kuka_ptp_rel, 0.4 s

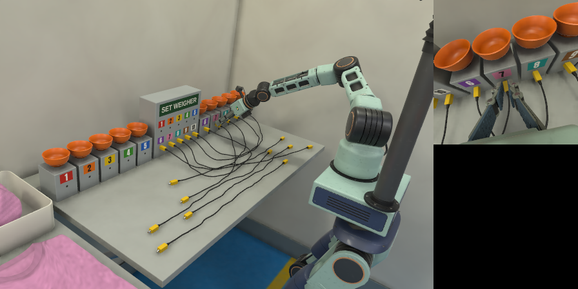R joints 65 74 59 86 -93 19 31, 713 -277 888, 70 0 -72, -1 -100 -1, 13. Torso joints 390. Camera -142 1078 1518, 49 -76 -42, -81 -58 11

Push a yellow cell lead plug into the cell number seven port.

PTP_REL {A1 -2.44, A2 1.39, A3 0.04, A4 -3.75, A5 1.99, A6 0.50, A7 -2.42}
GRIP(0.0)
